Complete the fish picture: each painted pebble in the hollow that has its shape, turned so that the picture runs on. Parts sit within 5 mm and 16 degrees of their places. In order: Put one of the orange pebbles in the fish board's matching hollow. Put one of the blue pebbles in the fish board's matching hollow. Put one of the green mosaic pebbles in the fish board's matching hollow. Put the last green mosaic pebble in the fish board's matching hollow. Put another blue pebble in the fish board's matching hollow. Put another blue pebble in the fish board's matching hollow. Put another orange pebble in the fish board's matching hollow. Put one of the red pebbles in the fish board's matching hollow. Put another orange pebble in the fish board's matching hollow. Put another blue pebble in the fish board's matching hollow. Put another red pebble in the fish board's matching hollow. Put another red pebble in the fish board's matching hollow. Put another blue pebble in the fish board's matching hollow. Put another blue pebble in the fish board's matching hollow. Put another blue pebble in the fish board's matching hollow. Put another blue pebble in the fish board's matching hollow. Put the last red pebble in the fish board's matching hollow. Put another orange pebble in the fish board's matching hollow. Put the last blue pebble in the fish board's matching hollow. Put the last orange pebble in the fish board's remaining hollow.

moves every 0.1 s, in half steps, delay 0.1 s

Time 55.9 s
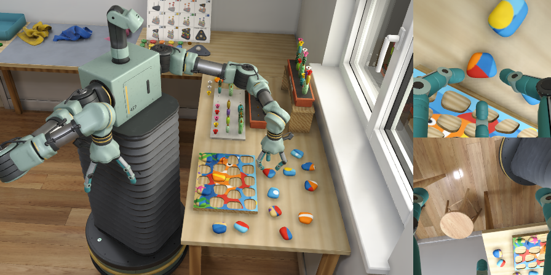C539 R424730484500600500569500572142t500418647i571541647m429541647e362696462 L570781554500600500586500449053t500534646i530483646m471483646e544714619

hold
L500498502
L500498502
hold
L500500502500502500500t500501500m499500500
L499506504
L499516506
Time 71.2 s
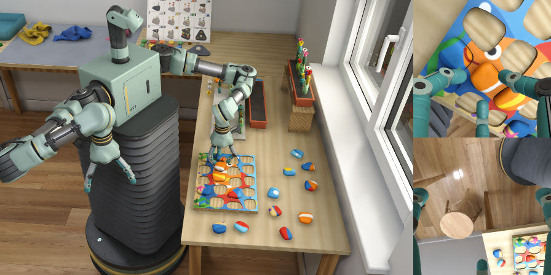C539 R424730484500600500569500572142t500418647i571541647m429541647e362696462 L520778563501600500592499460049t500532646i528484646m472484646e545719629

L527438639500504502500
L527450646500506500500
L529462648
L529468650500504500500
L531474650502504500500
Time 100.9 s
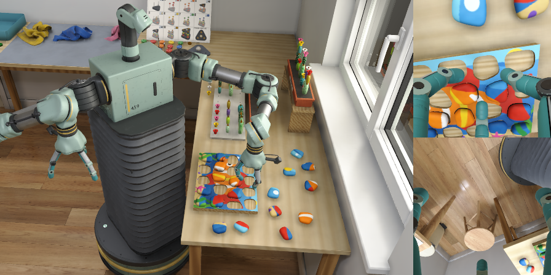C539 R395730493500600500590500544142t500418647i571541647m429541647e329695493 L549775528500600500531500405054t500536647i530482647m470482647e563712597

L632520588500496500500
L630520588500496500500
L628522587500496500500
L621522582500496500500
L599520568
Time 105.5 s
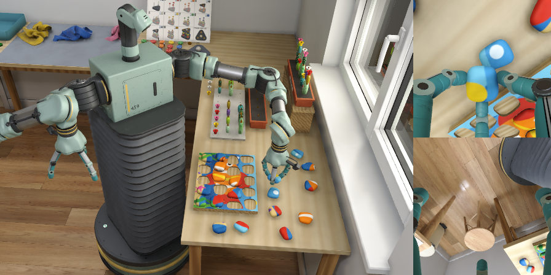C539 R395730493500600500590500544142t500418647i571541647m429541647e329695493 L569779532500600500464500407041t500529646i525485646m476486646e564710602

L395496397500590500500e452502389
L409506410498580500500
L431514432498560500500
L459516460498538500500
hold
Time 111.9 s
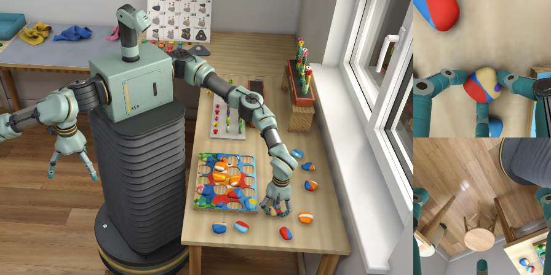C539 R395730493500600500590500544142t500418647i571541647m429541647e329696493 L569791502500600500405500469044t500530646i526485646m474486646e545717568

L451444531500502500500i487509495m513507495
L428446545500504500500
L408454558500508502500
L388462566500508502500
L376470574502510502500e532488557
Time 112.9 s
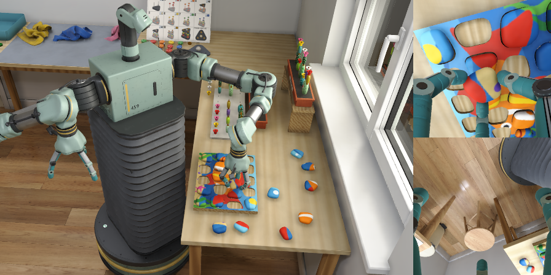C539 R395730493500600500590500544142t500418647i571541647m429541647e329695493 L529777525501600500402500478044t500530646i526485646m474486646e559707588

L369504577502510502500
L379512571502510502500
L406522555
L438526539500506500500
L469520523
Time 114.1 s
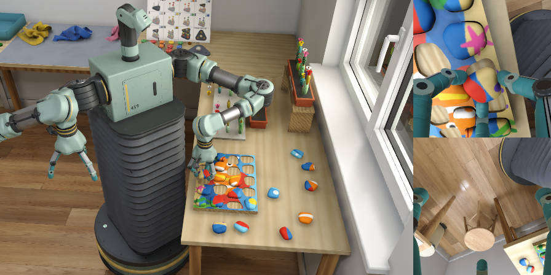C539 R395730493500600500590500544142t500418647i571541647m429541647e329695493 L502781540500600500401500486044t500530646i526485646m474486646e557712583

L502520502500514500500
L502526502500512500500i488509495m513506495
L500526502
L500520502
hold
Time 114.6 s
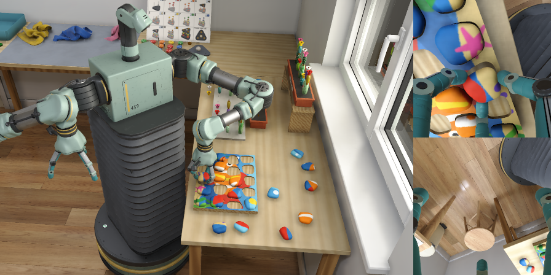C539 R395730493500600500590500544142t500418647i571541647m429541647e329695493 L502786540500600500400500494044t500530646i526485646m474485646e556714583

L502504502
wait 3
Lt500492497i490506497m509505497
Lt500497499i497502499m503502499
L500494502t500501500i501500500m499500500
L502480500t500501500i501499500m499499500
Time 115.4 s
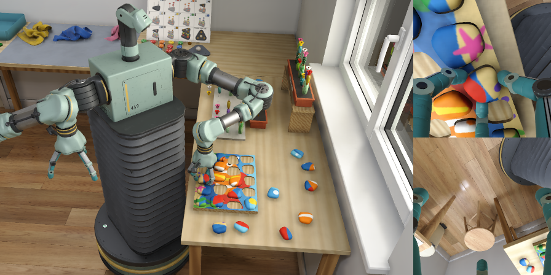C539 R395730493500600500590500544142t500418647i571541647m429541647e329695493 L502787540500600500400500494044t500530646i527485646m474485646e556715583

L506462491500498500500t500501500
L526450458500492500500
L547450423500482500500t500501500m499499500
L565462392498476500500e487478473
L574472380498472500500i501499500e478490463
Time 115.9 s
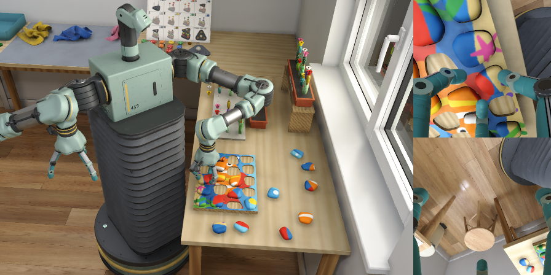C539 R395730493500600500590500544142t500418647i571541647m429541647e329695493 L505781534500600500401500490047t500532646i528485646m473484646e556710582

L577484374496472499500
L577488372496472499500m499500500
L577496374496472499500
L576500376496472499500
L573506384496474499500
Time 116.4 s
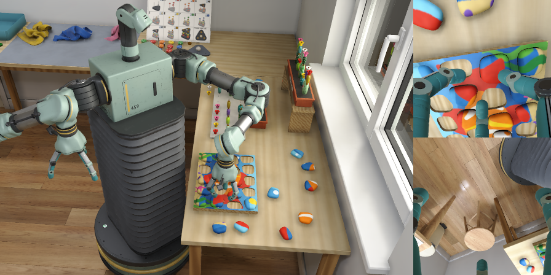C539 R395730493500600500590500544142t500418647i571541647m429541647e329695493 L521777508500600499405500470049t500532646i529484646m472484646e550708572

L568514391496476497500
L554522410496480497500
L541528434498486498500
L523526464498492500500
L511516484
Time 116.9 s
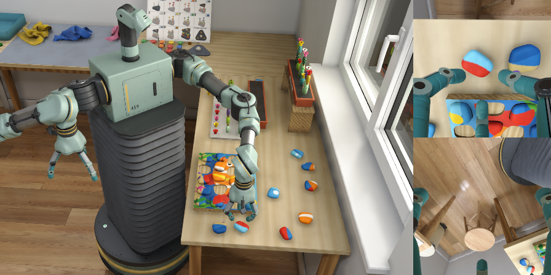C539 R395730493500600500590500544142t500418647i571541647m429541647e329695493 L535781486500600498411500454049t500532646i529484646m472484646e535711557

L505504497
hold
hold
hold
hold
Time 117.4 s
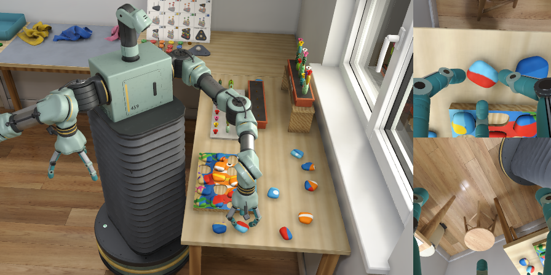C539 R395730493500600500590500544142t500418647i571541647m429541647e329695493 L536783483501600498412499453049t500532646i529484646m472484646e532713555

L499500504t500502500i501499500m499499500
L499508506500502500500m498499500
L499518506500504498500t500502500
L501530506i501499500
L501538504500504500500
L501538504
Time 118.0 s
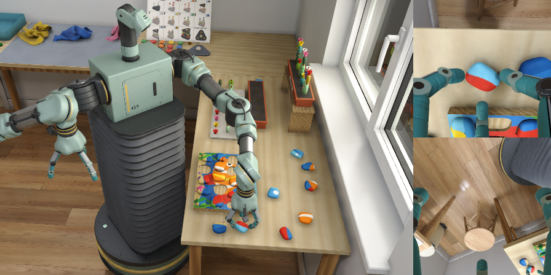C539 R395730493500600500590500544142t500418647i571541647m429541647e329695493 L536787483501600498411500454053t500535646i530483646m470483646e532714554

L499530504
L497518504
hold
L499500504
hold
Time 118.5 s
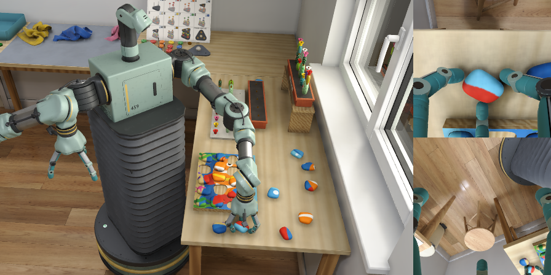C539 R395730493500600500590500544142t500418647i571541647m429541647e329695493 L536792483501600498411500455054t500535646i530482646m470483646e530718554

hold
Lm500499501
Lt500496500i497502500m503501500
Lt500489500i490506500m510505500
Lt500497499i496502499m504502499
Lt500494498i491505497m509505497
Lt500492496i488507494m512507495
Lt500490497
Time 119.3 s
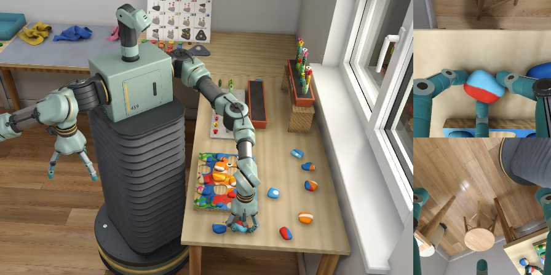C539 R395730493500600500590500544142t500418647i571541647m429541647e329695493 L536792483501600498411500455042t500529646i525485646m475486646e530718554

L499492504t500490497i488507496m511507496
L499476506i489507496
L500456512498494500500
L507444538498464500500
L513442570500430502500
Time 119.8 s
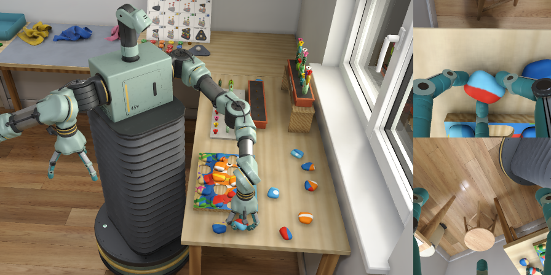C539 R395730493500600500590500544142t500418647i571541647m429541647e329695493 L536788484501600498411500454040t500528646i524486645m476486645e531717555

L518454597500402502500e590486584
L520464608499388504500e586502594
L522474612501382504500
L522480610501380504500
L522482610501380504500
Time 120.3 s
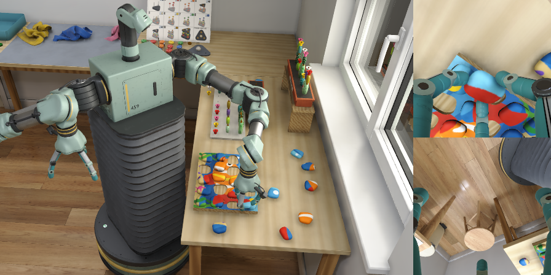C539 R395730493500600500590500544142t500418647i571541647m429541647e329695493 L540780504501600498464498407040t500528646i524486645m476486645e549714572

L522486610502380502500
L524490610502380502500
L524492610502380502500t500490497i490508496m511508496
L522498608502382502500
L521502604502386502500
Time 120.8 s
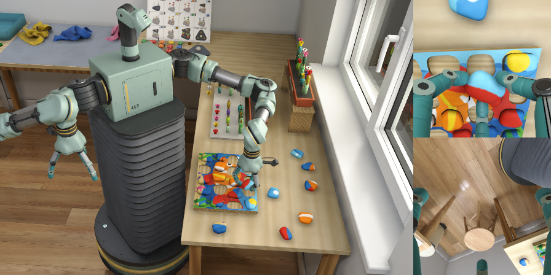C539 R395730493500600500590500544142t500418647i571541647m429541647e329695493 L545778526500600499549499413040t500529646i524486645m476486646e561717594

L518510587502406500500
L512516565502430500500
L507514536502460500500
L503508517500480500500
hold
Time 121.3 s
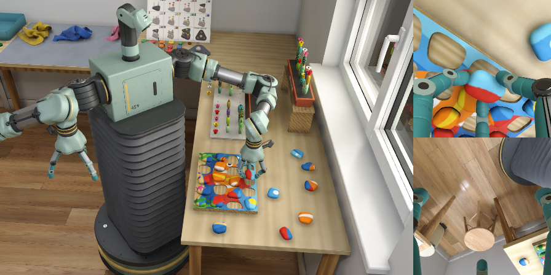C539 R395730493500600500590500544142t500418647i571541647m429541647e329695493 L548781541500600500588500452040t500529646i524487646m476487646e564722609

hold
hold
L500502502500504500500
L500508502
L500518502500506500500i490507496m510508495
L500524500
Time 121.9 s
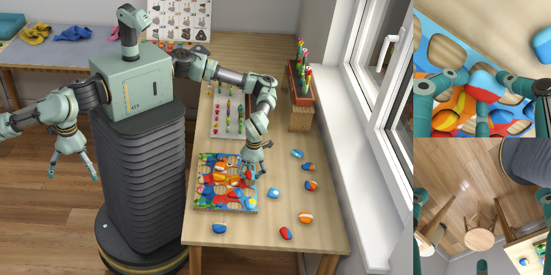C539 R395730493500600500590500544142t500418647i571541647m429541647e329695493 L548782541500600500588500453040t500529646i524487646m476487646e564722610

L500524502
L500520502
hold
hold
hold
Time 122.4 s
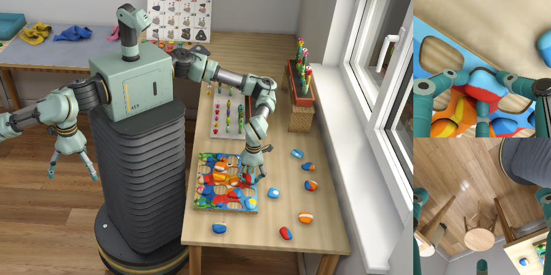C539 R395730493500600500590500544142t500418647i571541647m429541647e329695493 L548787541500600500587500451040t500529646i524487646m476487646e564725610

L500498502t500489496i491508496m509509496
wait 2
Lt500494498i495504498m505504498
Lt500499500i500499500m501500500
Lt500501500i501499500m499499500
Lt500501500i501499500
L500486502
L500466502t500501500i501500500m499500500
L518454489500484500500i501499500m498499500
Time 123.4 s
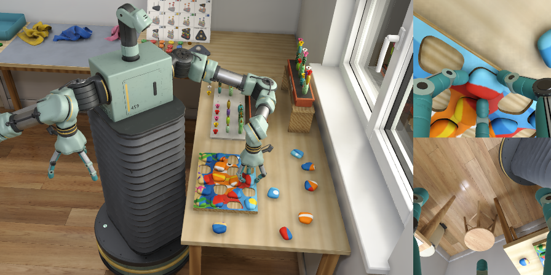C539 R395730493500600500590500544142t500418647i571541647m429541647e329695493 L548787541500600500587500451043t500530646i525486646m475486646e564725610

L551452465500452500500t500501500i502499500
L587468439500420502500i502499501m498498501
L610488423500398500500i501499501
L606510426500404500500
L584522445500424500500
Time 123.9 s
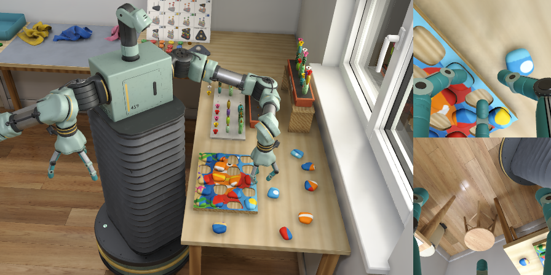C539 R395730493500600500590500544142t500418647i571541647m429541647e329695493 L560779533500600500599500486047t500532646i528485646m472484646e563722603

L553522467498452498500
L525514486498476498500
hold
hold
L500498502
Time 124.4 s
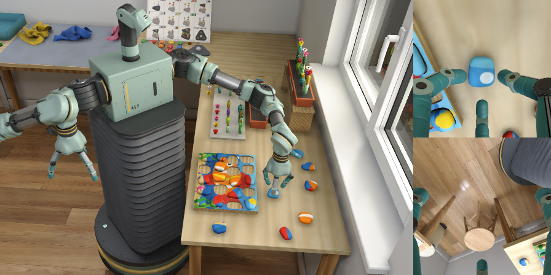C539 R395730493500600500590500544142t500418647i571541647m429541647e329695493 L571783525500600500597500522048t500532646i527484647m472484647e560724595

L500498502500500500500
hold
Lt500505500i504498500m497498500
L499506504i504497500m496498500
L501516504
L501530504500502500500
L501538504
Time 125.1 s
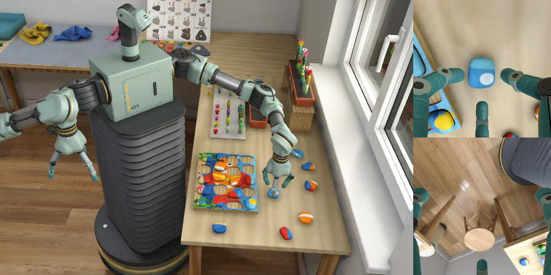C539 R395730493500600500590500544142t500418647i571541647m429541647e329695493 L571785525500600500597500522056t500536646i531482647m469482647e560724595

L500538502
L497532504
L500518502
hold
L500500502
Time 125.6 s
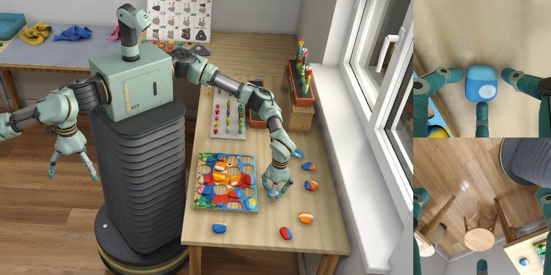C539 R395730493500600500590500544142t500418647i571541647m429541647e329695493 L572792525500600500598500522057t500536646i531482647m468482647e559728595

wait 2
Lt500492500i493505500m508504500
Lt500499500i498502500m503501500
Lt500495499i493504498m508504498
Lt500492498i488507496m512507496
Lt500489497i486508495m514508495
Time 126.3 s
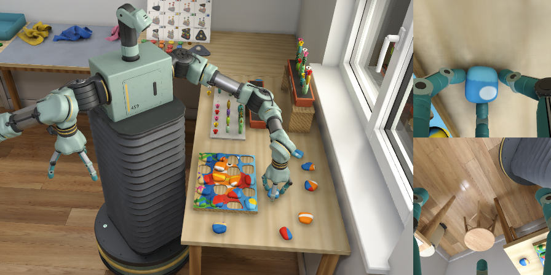C539 R395730493500600500590500544142t500418647i571541647m429541647e329695493 L572792525500600500598500522049t500533646i528484647m472484647e558728595

Lt500490497
L500488502t500490497i487507496e498500498
L500468502e501494496
L490450522500514500500e512482521
L473438558500542500500
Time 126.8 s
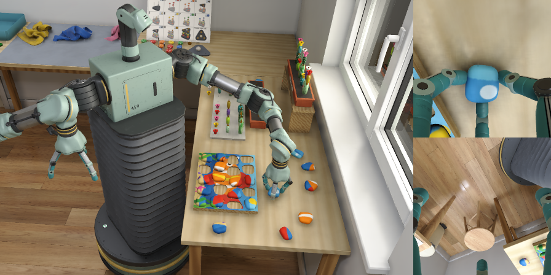C539 R395730493500600500590500544142t500418647i571541647m429541647e329695493 L572790525500600500598500521043t500531646i525485646m475486646e559728595

L453442597500570500500
L440454623500588500500
L434466634500596500500
L431478640502600502500
L431484638502602502500
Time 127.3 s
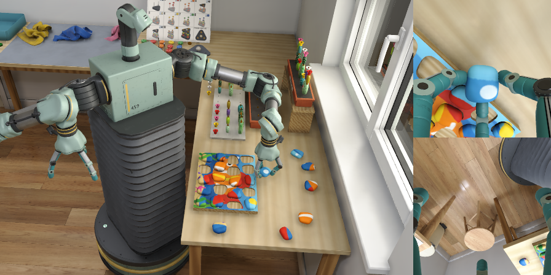C539 R395730494500600500590500544142t500418647i571541647m429541647e329695493 L561780546501600500595499469043t500530646i525485646m475486646e565722614

L431492638502600502500
L439502619502588502500
L452512591502566502500i488508495m512506496
L471516558502542502500
hold
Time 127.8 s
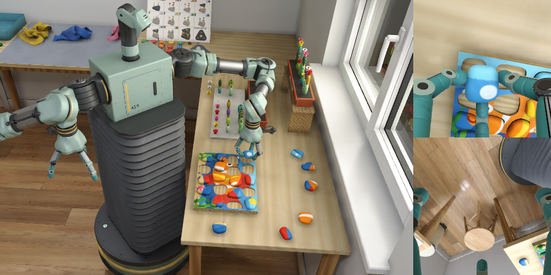C539 R395730494500600500590500544142t500418647i571541647m429541647e329695493 L549780571500600500558500419043t500530646i525485646m475486646e566717638

L494502509500508500500
hold
hold
hold
hold
L500504502500496500500
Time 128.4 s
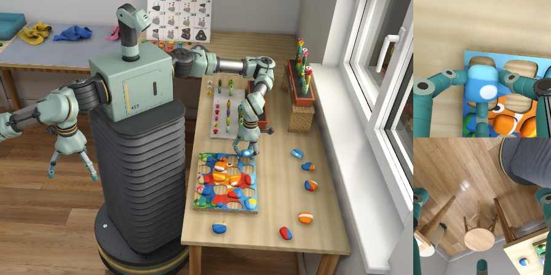C539 R395730493500600500590500544142t500418647i571541647m429541647e329695493 L548781573500600500553500415043t500531646i525485646m475486646e566717640

L500512502500494500500
L500520502500494500500
L500526502
L500524502
L500520502500498500500
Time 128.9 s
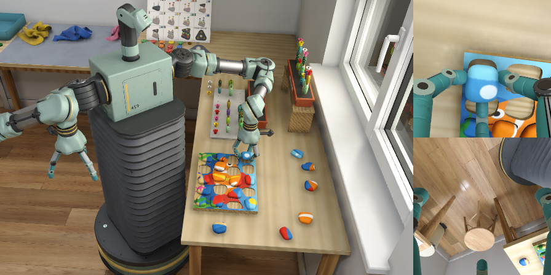C539 R395730493500600500590500544142t500418647i571541647m429541647e329695493 L548785573500600500556500417043t500531646i526485646m475486646e566719640

L500512502
hold
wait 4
L498498500
hold
hold
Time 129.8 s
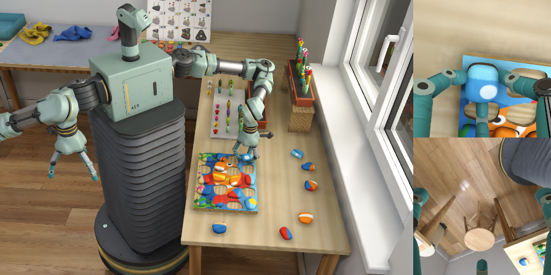C539 R395730493500600500590500544142t500418647i571541647m429541647e329695493 L548787573500600500556500417043t500531646i526486646m475486646e565720640

hold
Lt500493498i490506496m509505497
Lt500498499i497502499m503502499
Lt500501500i501500500m499500500
Lt500502500i502499500m499499500
L500496502
L504480501498496500500
L518464499498490500500t500499500m499499500
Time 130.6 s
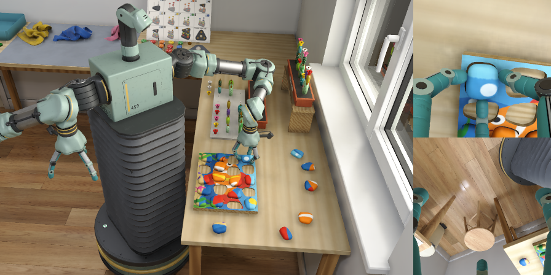C539 R395730493500600500590500544142t500418647i571541647m429541647e329695493 L548787572500600500556500417047t500533646i527485646m474485646e565720640

L561454491500468500500i501499500m498499500
L607458486500442500500t500500501
L642468480500422500500t500501500
L657478477500414500500t500501500
L661486478500412500500
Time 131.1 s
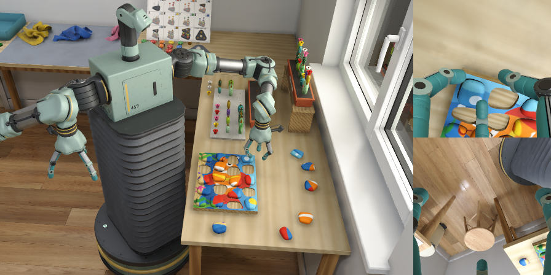C539 R395730493500600500590500544142t500418647i571541647m429541647e329695493 L562780570500600500577500436049t500533647i528484646m472484646e566717640

L663492476500412498500
L661500478500412498500
L653510478500416498500
L621518482500432498500
L584522487499452496500
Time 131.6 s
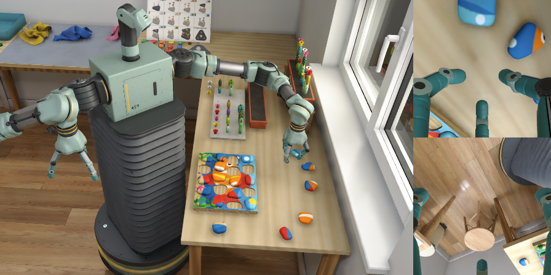C539 R395730493500600500590500544142t500418647i571541647m429541647e329695493 L597779565499600500600501495050t500533646i528484646m472484646e567717629

L544516494501474496500
L518508499
hold
hold
hold
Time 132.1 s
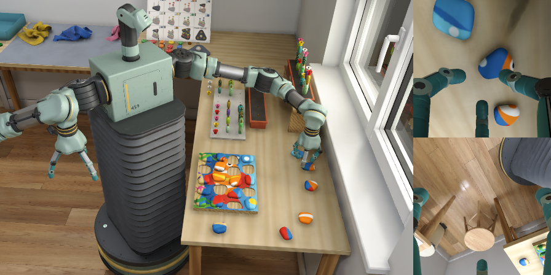C539 R395730493500600500590500544142t500418647i571541647m429541647e329695493 L608783563500600500599500516050t500533646i528484646m472484646e566719620

Lt500508500
Lt500510501
Lt500510501
Lt500510500
Lt500510500
Lt500510500
